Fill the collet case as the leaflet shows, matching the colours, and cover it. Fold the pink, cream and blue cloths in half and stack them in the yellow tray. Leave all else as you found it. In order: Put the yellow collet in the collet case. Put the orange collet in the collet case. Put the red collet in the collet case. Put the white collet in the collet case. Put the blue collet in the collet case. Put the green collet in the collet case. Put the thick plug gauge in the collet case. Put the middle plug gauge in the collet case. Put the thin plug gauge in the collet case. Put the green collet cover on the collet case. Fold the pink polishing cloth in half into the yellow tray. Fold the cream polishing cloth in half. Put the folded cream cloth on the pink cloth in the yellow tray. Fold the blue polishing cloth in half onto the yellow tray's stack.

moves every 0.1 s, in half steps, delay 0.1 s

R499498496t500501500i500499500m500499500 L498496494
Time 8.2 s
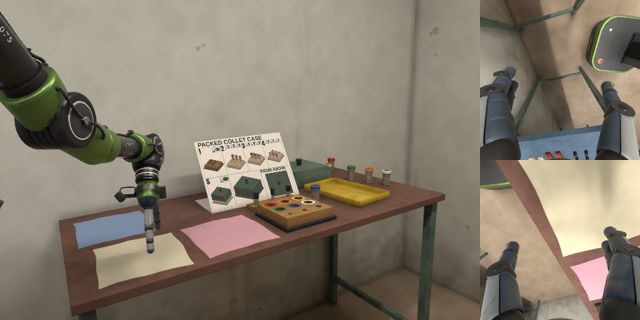C511 R438591470500600500483500598126t500425646i512574647m488574647e419508407 L327591458500600500517500402126t500575645i512426647m488426647e310499398

R502498499504504499500 L489498499502496501500
R507498502507510496500 L474498504502488501500
R512496507512520492500t500503501i500498501m500498501 L453498510505478503500
R518496511516530489500t500508503i500494502m500494502 L434496515507468504500
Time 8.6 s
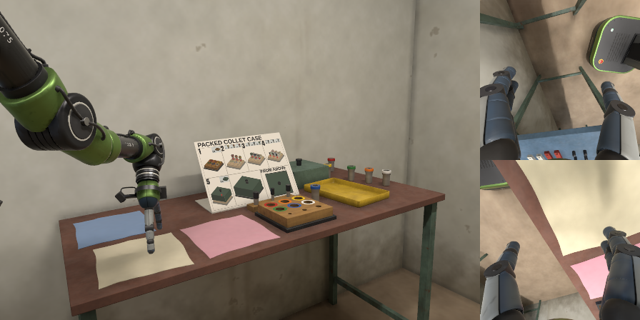C511 R439591471501600502486498599126t500426646i512572647m488572647e419508406 L325591459499600501521501402126t500575645i512426647m488426647e309499398

R522496512519536488500t500504501i500497501m500497501 L420496517509460508500
R526496511521540487500t500513504i500490503m500490503 L413496517509458508500
R528494509521542487500t500498499i500502499m500502499 L410494512509456508500
R528492509522544489500t500506501i500495501m500495501 L409492510509456508500
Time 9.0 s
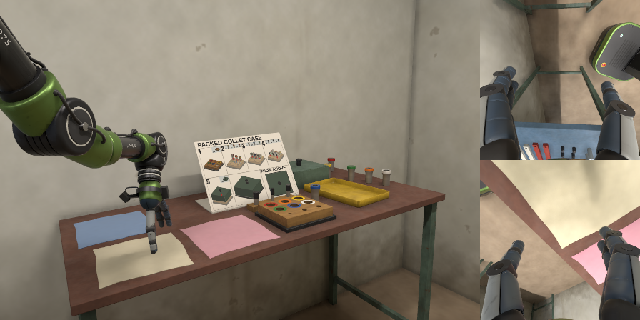C511 R443591474509599511505488599113t500435649i512566649m488566649e420510404 L312591463495600504541506409126t500575645i512426647m488426647e303502396

R526490505520544490500t500495496i500503497m500503497 L408490506508456506500
R526488505520544490500t500498497i500500498m500500498 L409490504508456506500
R527488500519544492500t500498497i500500498m500500498 L408488500508456506500
R527488498519544492500t500503500i500498500m500498500 L410488497506454507500
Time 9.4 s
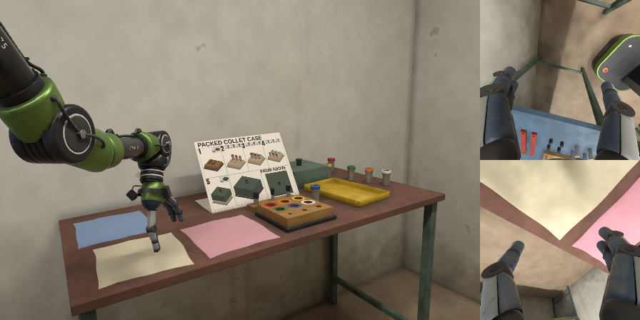C511 R448590475519596519528477593116t500433646i512566647m488566647e420513400 L298590464490599507562511422126t500575645i512426647m488426647e296506392

R526488496517544493500t500513503i500491502m500491502 L410484493506454505500
R524486495517546493500t500505502i500497501m500497501 L412484491506454505500
R523484493515546495500t500511501i500492501m500492501 L413482486506456505500
R522484491516546497500t500498499i500501499m500501499 L414482484506456505500
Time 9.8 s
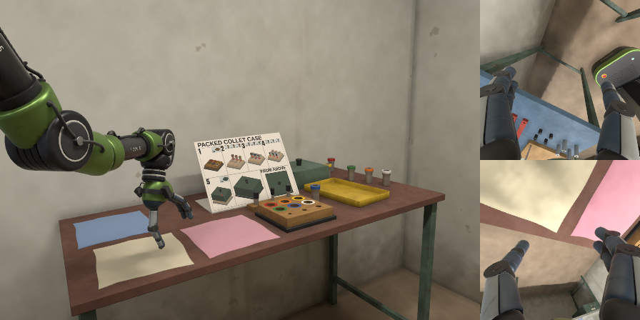C511 R452588475527594522549467581103t500441648i512561648m488561648e421515396 L283587464486599507579515441126t500575645i512426647m488426647e290509387

R522486489514546498500t500506500i500495500m500495500 L415480481505456503500
R519484488514546498500t500495498i500501498m500501498 L416478477505454503500
R518484484514546498500t500502500i500499500m500499500 L417478474505454503500
R516484483515546500500t500512500i500492501m500492501 L419478472505454503500
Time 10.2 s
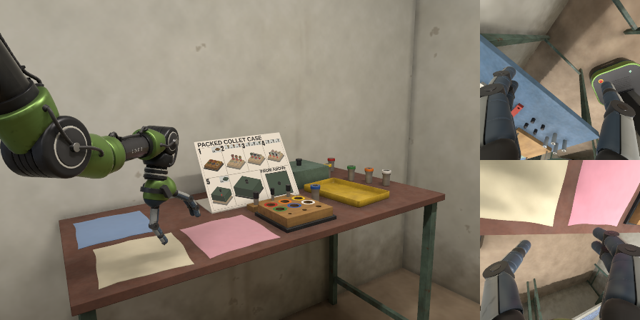C511 R456586474534592521567460563098t500443647i512558647m488558647e421517392 L269584461482598505591518463126t500575645i512426647m488426647e285512382

R515482481513546502500t500501500i500498500m500498500 L422478469502456501500
R513482480511546503500t500508500i500492500m500492500 L423476466502456501500
R513482480511548503500t500495499i500503499m500503499 L427476463504456501500
R510484478512548505500t500496499i500503499m500503499 L428478461504454501500
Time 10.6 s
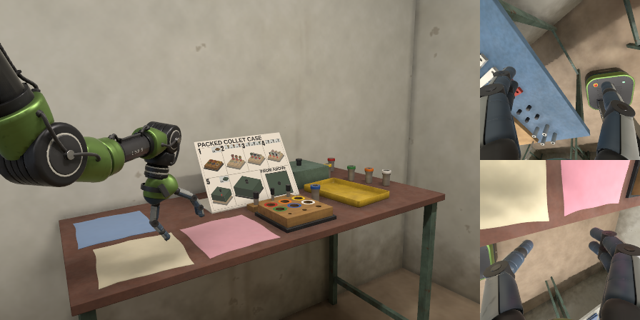C511 R459583471539590518581457540086t500449647i512552648m488552648e421520387 L257581456481598502597519487126t500575645i512426647m488426647e281514377

R508484477510548507500t500495499i500502499m500502499 L429478458504454499500
R506482477510546507500i500501499m500501499 L431480456504454499500
R503482476509546508500t500502500i500499500m500499500 L433478455503456497500
R501482475509546510500t500513500i500491501m500491501 L436482454503456497500
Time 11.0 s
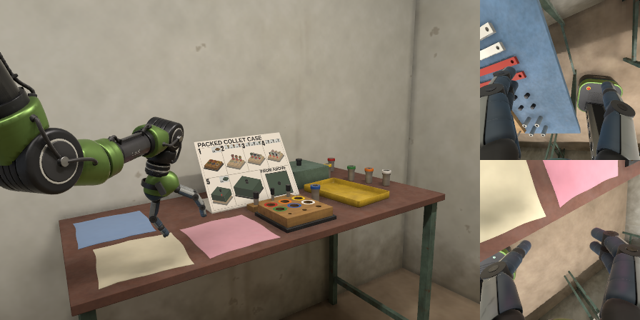C511 R460581468540591513590459515093t500445646i512555647m488555647e421521383 L245578450481598500597519513126t500575645i512426647m488426647e278517371

R499482475509546510500t500501500i500498500m500498500 L440482453503456497500
R496482474508546512500t500509500i500491500m500491500 L442484450503456497500
R494482473508546512500t500498499i500499499m500499499 L445484447503456497500
R493480475508544514500t500506499i500497500m500497500 L447486447503456497500
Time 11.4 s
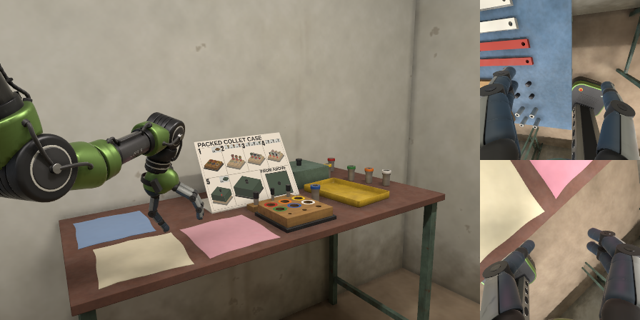C511 R460578464537593507593464489079t500452646i512549647m488549647e420523379 L235575442484599497592516536126t500575645i512426647m488426647e276519365

R488480474506544515500t500498500 L449486446503456495500
R486478475507544517500t500500499 L453488445505456494500
R486478475505544517500t500499500i500499500m500499500 L455488447505456494500
R484478475506544519500 L457490446505456494500
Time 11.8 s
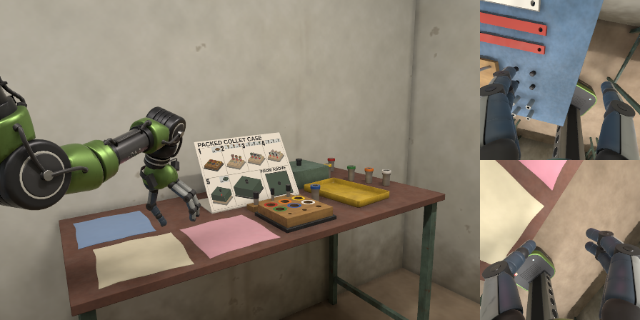C511 R458575460530595502589473465077t500453645i512547647m488547647e420524375 L227573434487599496580513558126t500575645i512426647m488426647e274521360

R481476477506542521500t500503500i500498500m500498500 L461488445505458494500
R479476477506542521500t500510500i500493500m500493500 L463488444506458492500
R477476478506542521500t500502500i500499500m500499500 L465486444506458492500
R477474478505540524500t500511499i500491499m500491499 L467486443506458492500
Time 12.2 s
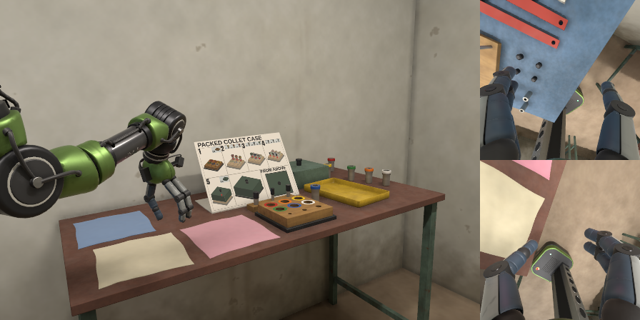C511 R454571456519598499581484443068t500458645i512544647m488544647e419526371 L221571426493600496564508576126t500575645i512426647m488426647e274523354

R475472480505538524500t500498500i500498500m500498500 L471484444506460492500
R476474482505536524500t500499500 L474484447506462492500
R479476485504530520500 L481486456507468494500
R482480489503524516500 L485488465505474494500
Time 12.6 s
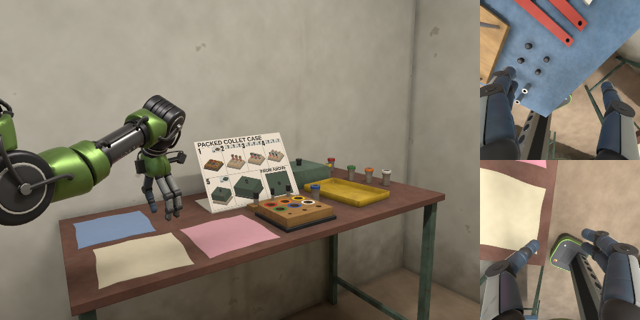C511 R450567454506600499568495427065t500459645i512541647m488541647e417527367 L216569417498600498546502589126t500575645i512426647m488426647e275524349

R487486491501516510500 L491490476503484497500
hold
L498498492500496500500
R499498498501500502500
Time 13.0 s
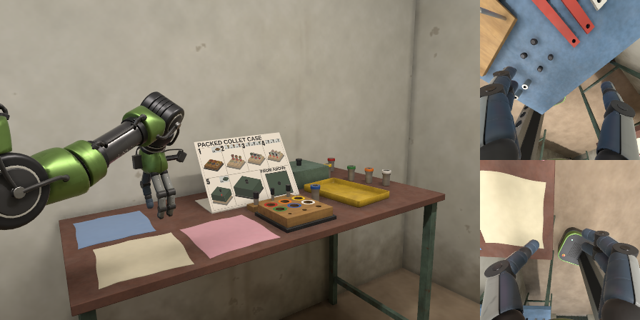C511 R448565452501600500562499421066t500458645i512541647m488541647e416527365 L215568413500600500538500593126t500575645i512426647m488426647e276525346

hold
hold
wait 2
R503498495 L501498498
hold
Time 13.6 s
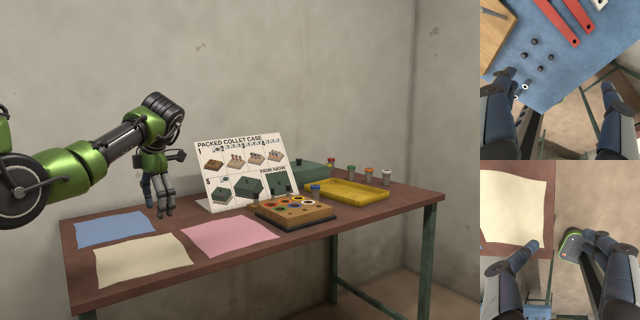C511 R448565452500600500562500421066t500458645i512541647m488541647e417527365 L215568413500600500537500593126t500575645i512426647m488426647e276525346

hold
L501498498
hold
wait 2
B500497501
